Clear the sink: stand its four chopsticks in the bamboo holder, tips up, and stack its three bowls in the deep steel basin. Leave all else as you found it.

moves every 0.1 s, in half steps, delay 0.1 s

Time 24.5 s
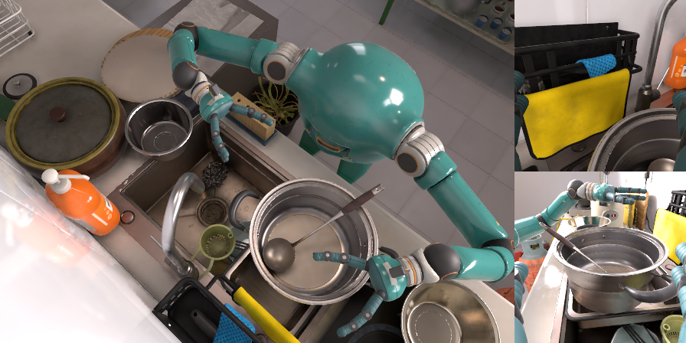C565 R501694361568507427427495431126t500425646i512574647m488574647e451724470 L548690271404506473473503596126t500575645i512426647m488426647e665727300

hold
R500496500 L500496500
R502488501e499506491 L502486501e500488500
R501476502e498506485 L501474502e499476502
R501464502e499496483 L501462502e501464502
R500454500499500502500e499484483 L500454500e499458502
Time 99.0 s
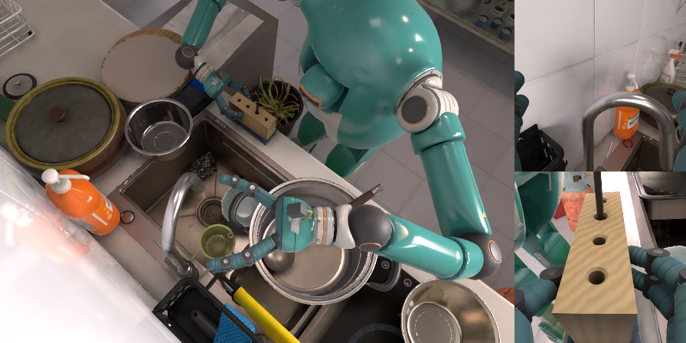C565 R498740414577536447443503418038t500473645i512528646m488528647e480705513 L494644292400506504505503600126t500575645i512426647m488426647e616679288

hold
R499498498
hold
R500498500
hold
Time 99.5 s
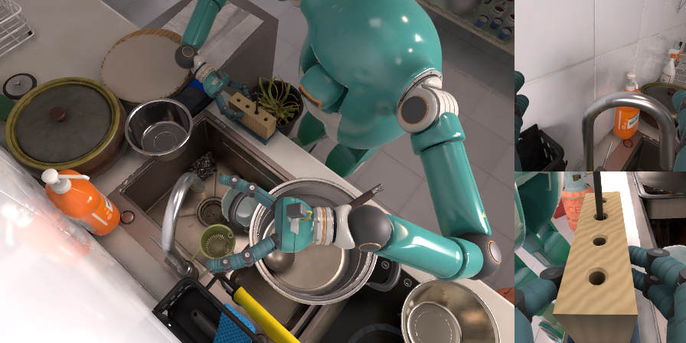C565 R498740414577536447443503418038t500473645i512528646m488528647e480705513 L494644292400506504505503600126t500575645i512426647m488426647e616679288

hold
hold
R500498500
hold
hold
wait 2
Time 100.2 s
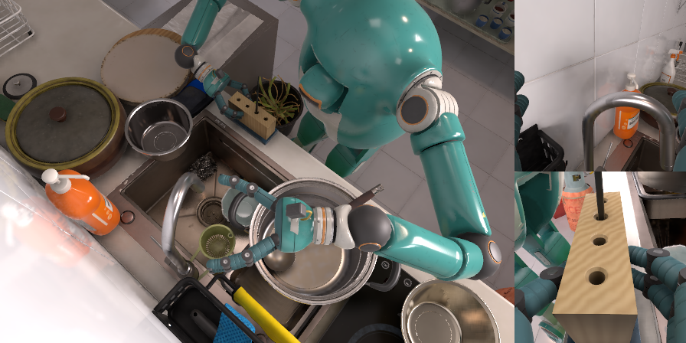C565 R498739414577536447442503418038t500473645i512528646m488528647e480705513 L494644292400506504505503600126t500575645i512426647m488426647e616679288

R501500498t500517495i500485496m500485496
Rt500502500i500498500m500498500
Rt500499500i500501500m500501500
Rt500498500i500503500m500503500
R500500500t500498500i500504500m500504500
Rt500493500i500507500m500507500
Rt500488500i500509501m500509500
Rt500490500
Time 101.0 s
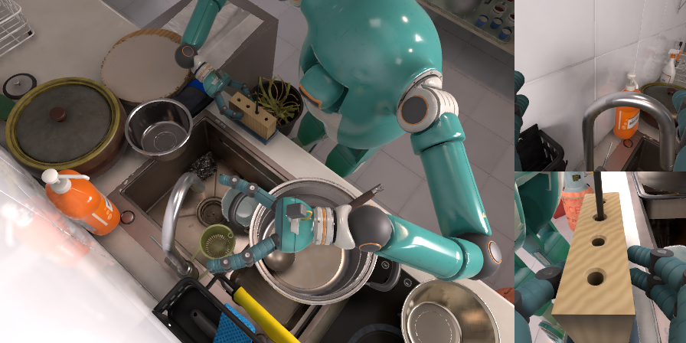C565 R498739414577536447442503418050t500467645i512533646m488534647e480705513 L494644292400506504505503600126t500575645i512426647m488426647e616679288

Rt500494500i500505500
hold
R500498500
R501490498
R498478499
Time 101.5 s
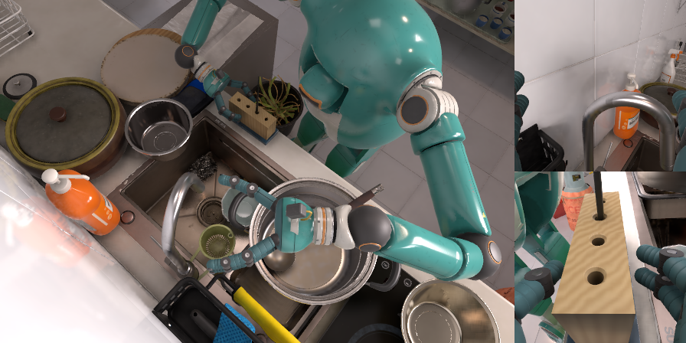C565 R498739414577536447442503418064t500459645i512540646m488539647e480704513 L494644292400506504505503600126t500575645i512426647m488426647e616679288

R498464501
R497456503t500502500i500498500m500498500
R499456504500502500500t500507500i500495500m500495500
R501460502497506497500t500502500i500499500m500499500
R503472503494512494500t500511498i500491499m500491498
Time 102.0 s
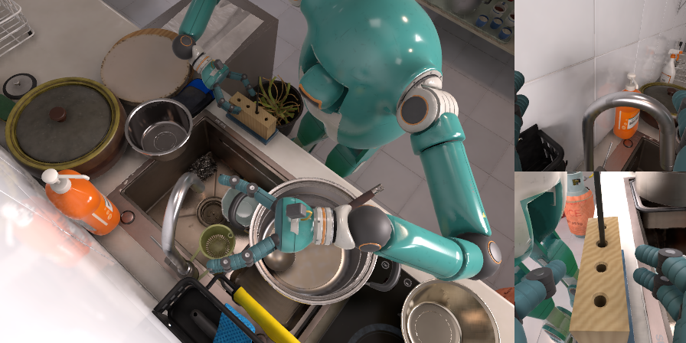C565 R498728414576535445441503420057t500463645i512537646m488537647e479699516 L494644292400506504505503600126t500575645i512426647m488426647e616679288

R508480502488518490500t500502500i500498500m500497500
R511488504486522490500t500506500i500495500m500495500
R513492504486524490500t500513498i500490499m500490499
R512492502485524489500t500502500i500498500m500498500
R512492502485524489500t500508499i500493499m500493499
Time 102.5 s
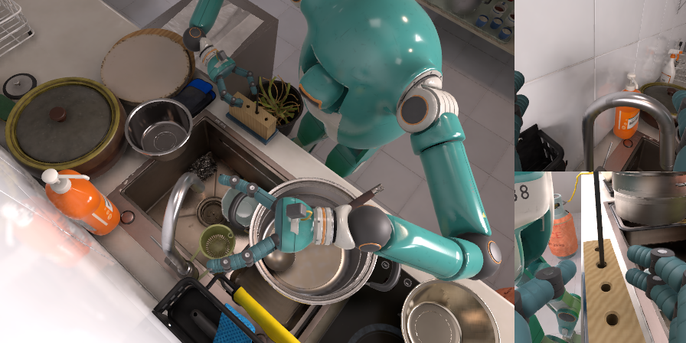C565 R500724415566521428426500433037t500474644i512528646m488527646e489700526 L494644292400506505505503600126t500575645i512426647m488426647e616679288

R512492502486524490500t500495502i500502501m500503501e551526530
R510494501488520492500t500496501m500502501e551530524
R508496500492514493500e537524516
R504496499495508496500
R502500501
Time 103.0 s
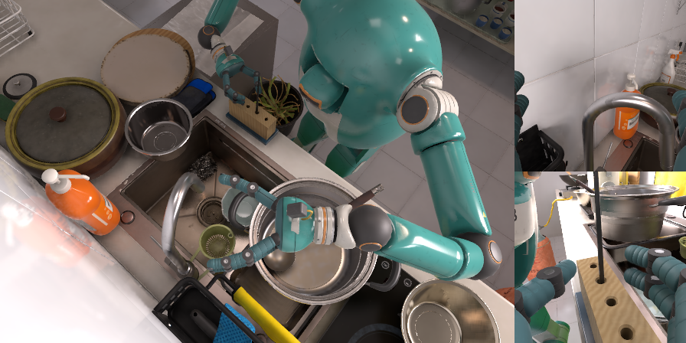C565 R502723415555510417416500445043t500469645i512530647m488529647e499706531 L494644292400506504505503600126t500575645i512426647m488426647e616679288

hold
hold
hold
R504502495t500501500i500499500m500499500
R508506488t500504499i500497499m500496499
R512508483t500503500i500497500m500496500
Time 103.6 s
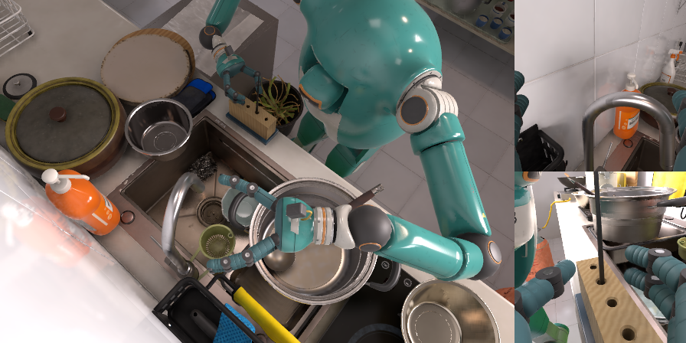C565 R503723414555510417416500445043t500469645i512530647m488529647e499707531 L494644292400506504505503600126t500575645i512426647m488426647e616679288

R515510479t500504500i500495500m500495500
R515510477t500504500m500495500
R515508479t500504500i500495500m500495500
R512504483t500504500i500495500m500496500
R508502488t500504500m500497500
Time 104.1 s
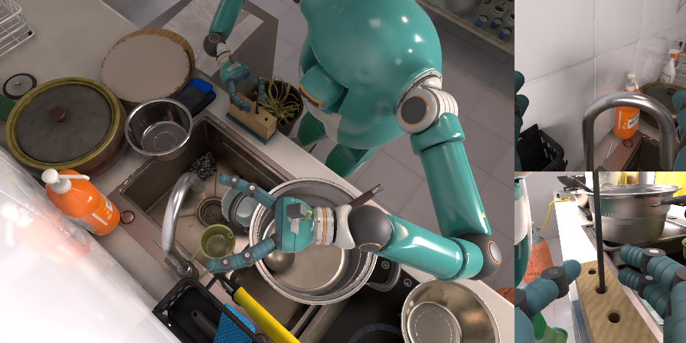C565 R507725408555510417417500445030t500476645i512523646m488522647e498710528 L494644292400506504505503600126t500575645i512426647m488426647e616679288

Rt500502500i500498500
Rt500502500i500498500
Rt500502499i500498499m500497499
Rt500502500i500497500m500497500
Rt500504500i500496500m500495500
Rt500503501
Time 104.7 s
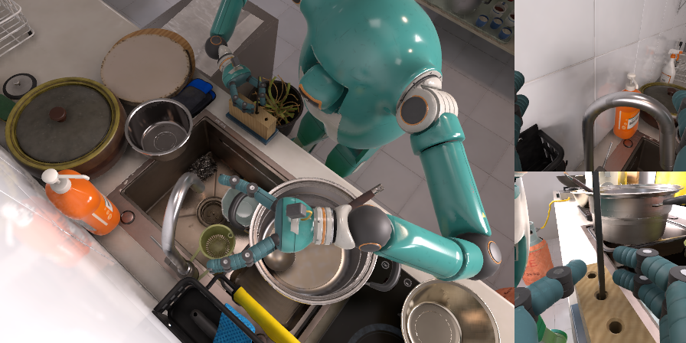C565 R507725407555510417416500445019t500481645i512518646m488517646e498711527 L494644292400506504505503600126t500575645i512426647m488426647e616679288

Rt500503500i500496500m500496500
Rt500504500i500496500m500495500
Rt500504500i500496500
Rt500504500i500496500m500495500
Rt500504500i500496500m500495500
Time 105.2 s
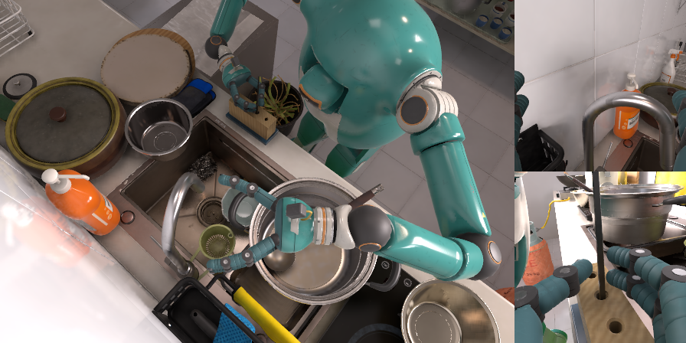C565 R507725408555510417416500445010t500486645i512513646m488512646e498711527 L494644292400506504505503600126t500575645i512426647m488426647e616679288

Rt500504500i500496500m500495500
Rt500504500i500496500m500495500
Rt500499500i500496500m500500499
Ri500496500m500500499
Ri500495500
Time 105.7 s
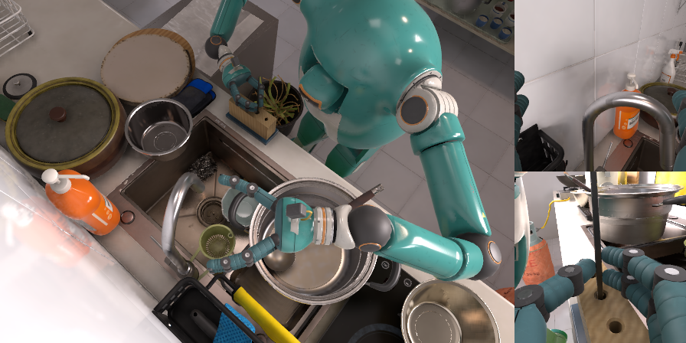C565 R507725408555510417416500445005t500487646i512508647m488509646e498711527 L494644292400506504505503600126t500575645i512426647m488426647e616679288

Rt500506498i500499499m500496499
Rt500510496i500497498m500493498
R500498500t500514495i500495497m500491497
R500494500t500511496i500493497
R500488500
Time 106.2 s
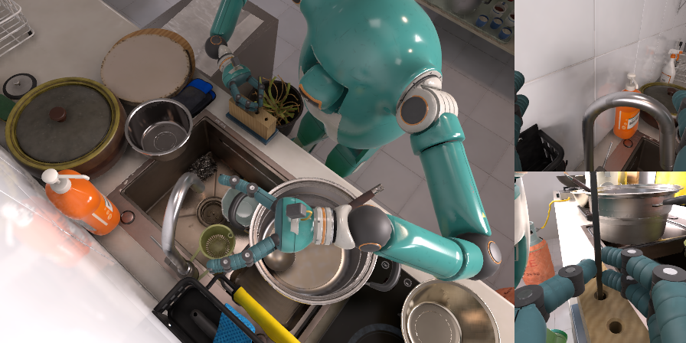C565 R507725408555510417416500445001t500489645i512508646m488508646e497710527 L494644292400506504505503600126t500575645i512426647m488426647e616679288

R500482500
R500480500
R500486500
hold
hold
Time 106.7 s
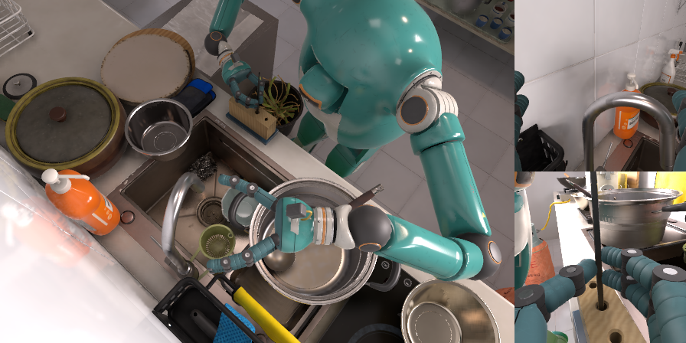C565 R507721408555510417416500445001t500489645i512508646m488508646e496709528 L494644292400506504505503600126t500575645i512426647m488426647e616679288

hold
R500490500
R500478500
R500466500e488476505
R502456499e486472504
R502452499
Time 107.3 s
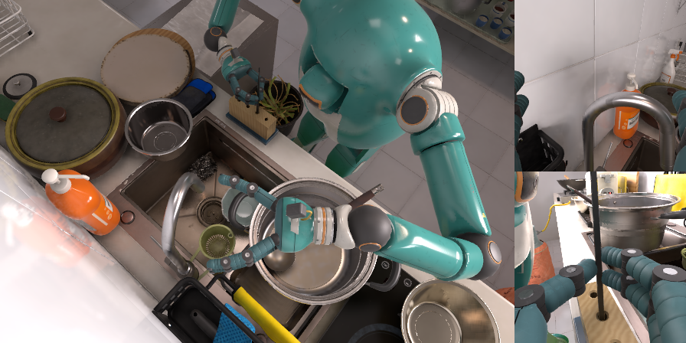C565 R507715407555510417416500445001t500489645i512508646m488508646e494704528 L494644292400506504505503600126t500575645i512426647m488426647e616678288

R502450501e493486502
R500450500e498494501
R499454502t500509496m500490496e496492501
R491460508e501498502
R481474515e510508503
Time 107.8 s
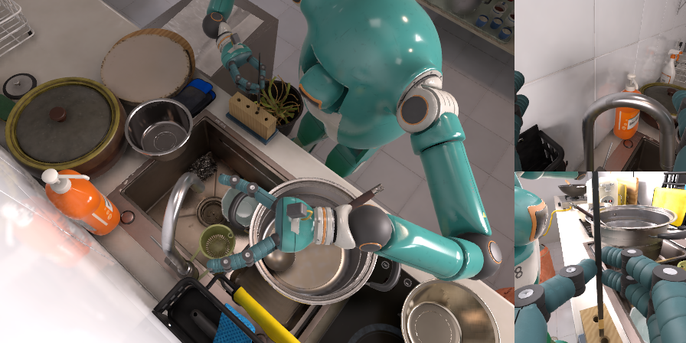C565 R506702408555510417416500445001t500489645i512508646m488507646e493701529 L494644292400506504505503600126t500575645i512426647m488426647e616679288

R465486525e517508507
R455498532498500499500
R452504535e519514508
R457504533e518522501
R470506522e513520498
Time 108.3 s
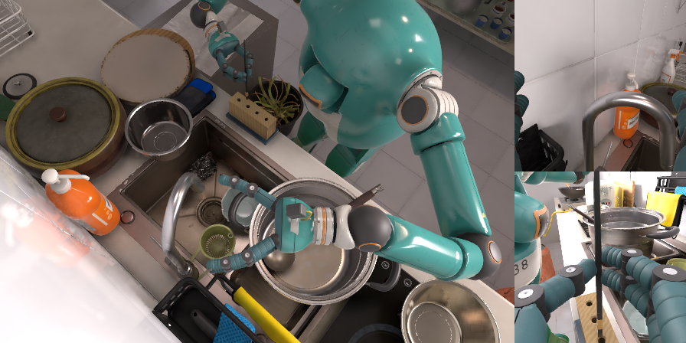C565 R496701416555509417416500445001t500489645i512508646m488507646e498705531 L494644292400506504505503600126t500575645i512426647m488426647e616679288

R484508512499500502500
hold
R498502499
hold
hold
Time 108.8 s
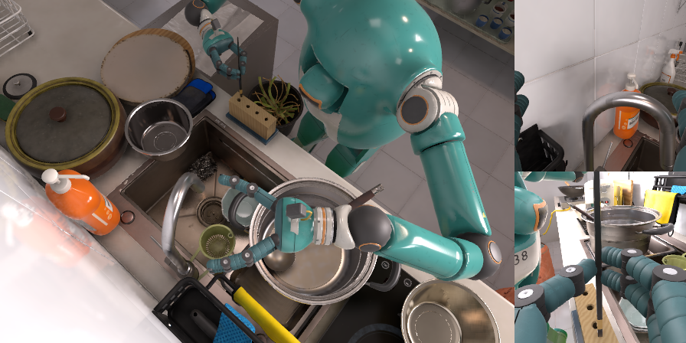C565 R493702418555509417416499445001t500489645i512508646m488507646e499706531 L494644292400506504505503600126t500575645i512426647m488426647e616679288

R499506502499500502500
R499514504499500504500
R499518504498500506500
R499518504498500506500
R499518502
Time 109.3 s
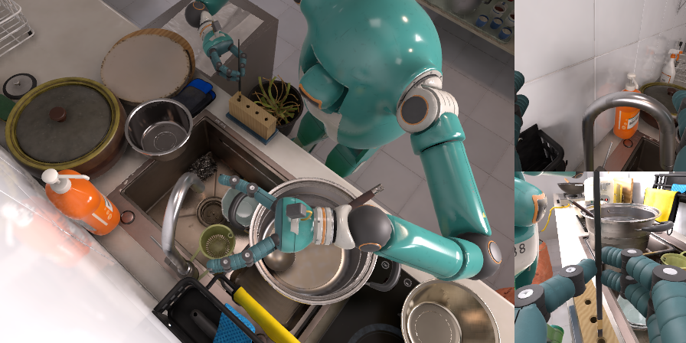C565 R493705418554510417417495445001t500489645i512508646m488507646e500707531 L494644292400506504505503600126t500575645i512426647m488426647e616679288

R500518500
R501516498
R501514496
R501514496
R501512498
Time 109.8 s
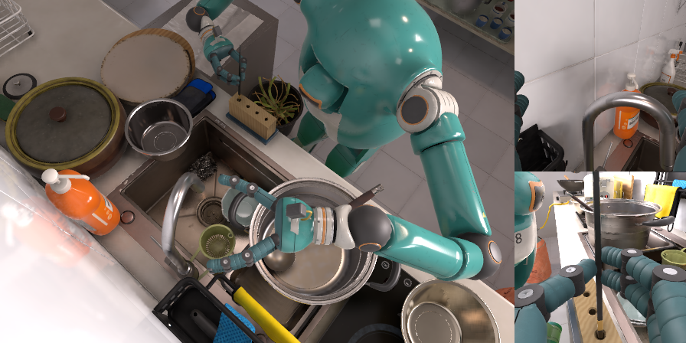C565 R493710418554510417417495445001t500489645i512508646m488507646e501710530 L494644292400506504505503600126t500575645i512426647m488426647e616679288

R500508500
hold
hold
hold
R500520500
R499542502
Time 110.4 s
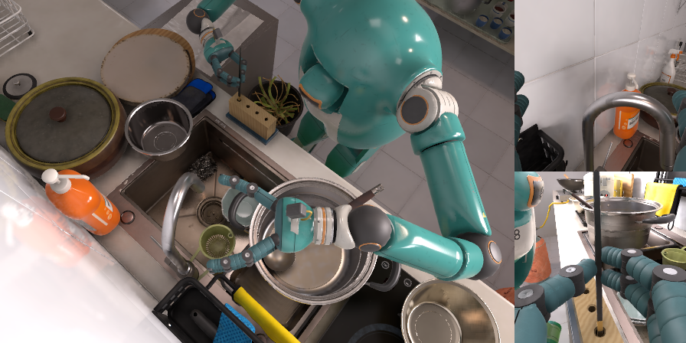C565 R493711418554510417417495445001t500489645i512508646m488507646e502711530 L494644292400506504505503600126t500575645i512426647m488426647e616679288

R499558502
R500562500
R500548500
R500528500t500507497i500495498m500493497e502504499
R500512500t500502499i500498499m500498499
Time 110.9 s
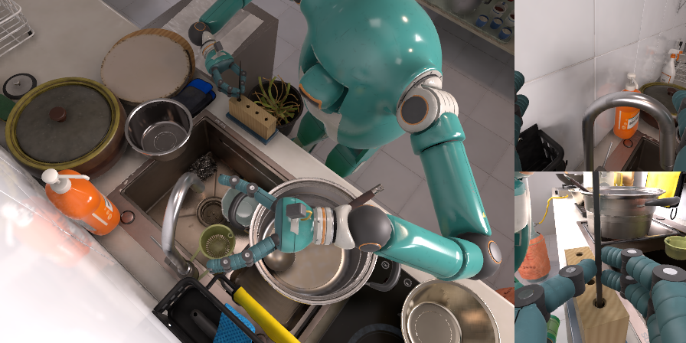C565 R493725418554510417417495445001t500489645i512508646m488507646e505716528 L494644292400506504505503600126t500575645i512426647m488426647e616679288

Rt500499500i500501500m500501500
Rt500498500i500502500m500502500
Rt500497500i500503500m500503500
Rt500496500i500504500m500504500
Rt500491500i500510500m500511500
Rt500494500
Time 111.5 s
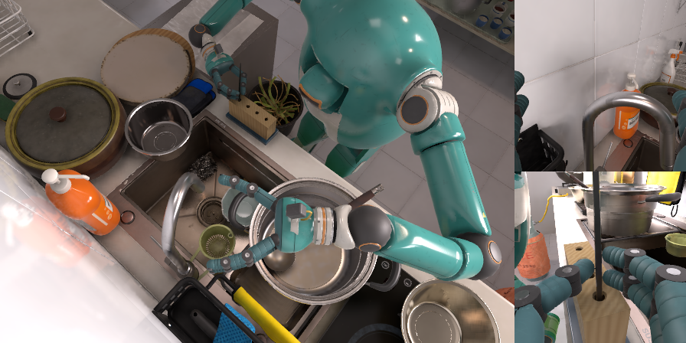C565 R493726418554511417417495445010t500485645i512511647m488511646e505716528 L494644292400506504505503600126t500575645i512426647m488426647e616679288

Ri500507500
Rt500499500
R499500502t500497500i500504500m500503500
R493500510i500503500
R485500523t500496500i500504500m500504500
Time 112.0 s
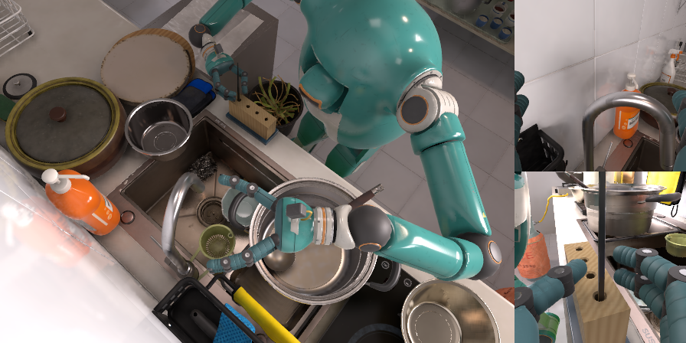C565 R493725419554510417417495445025t500478645i512521647m488520646e505716529 L494644292400506504505503600126t500575645i512426647m488426647e616679288

R477498533t500497500i500503500m500504500
R474496538t500496500i500504500m500504500
R480494530m500503500
R488494519t500496500i500504500m500504500
R488490517
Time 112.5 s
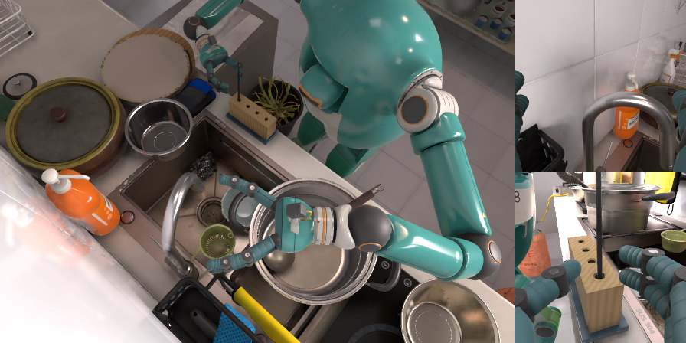C565 R488724427554510417417495445036t500473646i512526647m488526646e506713531 L494644292400506504505503600126t500575645i512426647m488426647e616679288

R487488521
R487490521
R489492515
hold
R499498502
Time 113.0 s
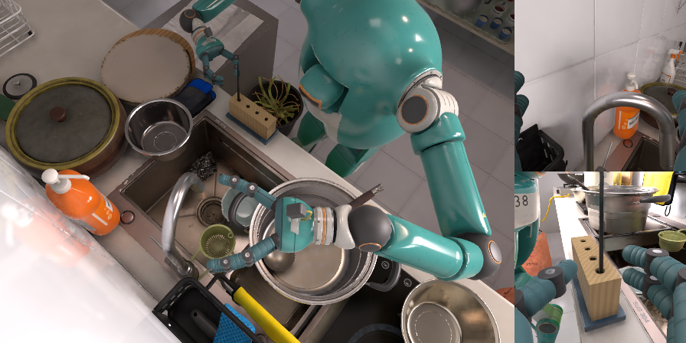C565 R485722431554510417417495445040t500471646i512528647m488528646e506711533 L494644292400506504505503600126t500575645i512426647m488426647e616679288

hold
hold
hold
R499500498 B499500500
R495500494 B497499500
R494500492 B495499500
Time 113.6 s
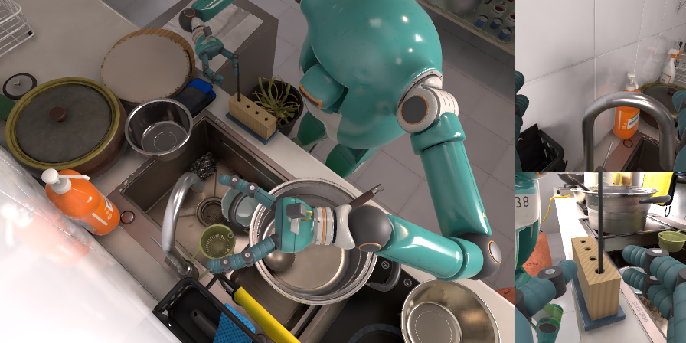C565 R485722431554510417417495445040t500471646i512528647m488528646e506711533 L494644292400506504505503600126t500575645i512426647m488426647e617679289

R492500491 B494498500
R489500488 B492498500
R486500485 B490497500
R484500483 B489497500
R482500482 B488497500
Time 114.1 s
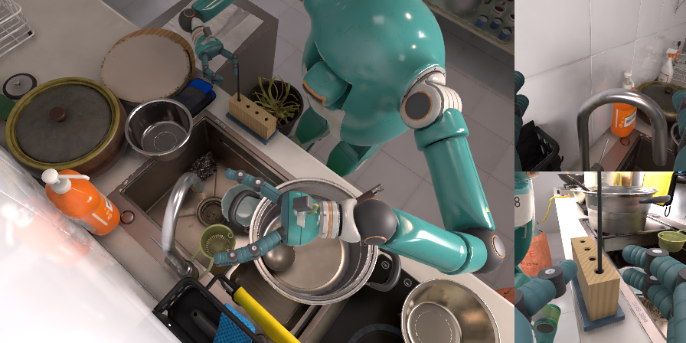C565 R485722431554510417417495445040t500471646i512528647m488528646e506712533 L497644296400506504505503600126t500575645i512426647m488426647e620679292

R481500480 B487496500
R482500478 B485496500
R479500479 B485496500
R480500477e477500480 B484496500
R479500475 B484496500
